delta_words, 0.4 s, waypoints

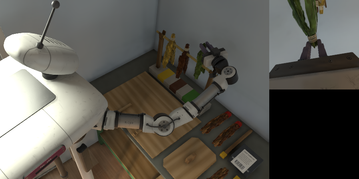R 361 826 984, -32 4 95, -94 12 -32, 21. Base. Camera 1289, 2 77 64, 100 -2 0

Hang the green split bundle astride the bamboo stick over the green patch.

R right 19 down 64 away 15 tipnear 5 tipleft 6 close 8 B500500500
